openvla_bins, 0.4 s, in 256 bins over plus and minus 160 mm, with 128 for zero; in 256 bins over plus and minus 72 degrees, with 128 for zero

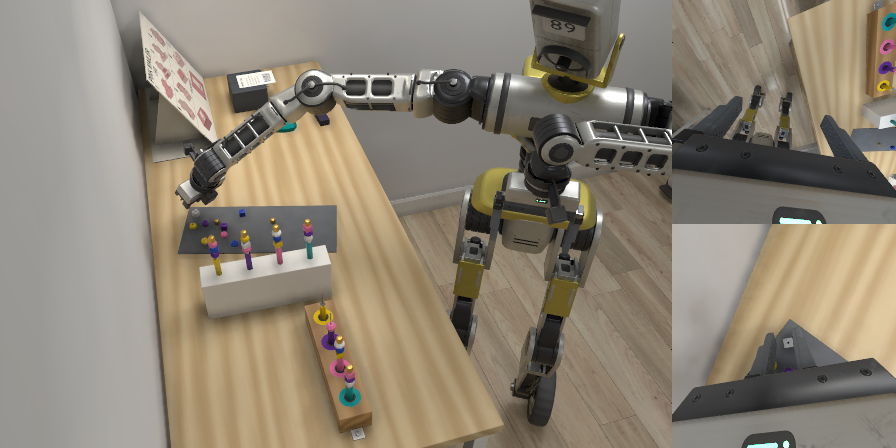R -366 -60 1600, -40 35 85, 66 -52 53, 23. L 333 25 1082, 2 72 69, -96 -18 21, 110. Base. Camera 1113, -2 -72 -69

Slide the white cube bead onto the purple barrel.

130 140 139 128 128 128 54 128 128 128 128 128 128 255 128 128 128
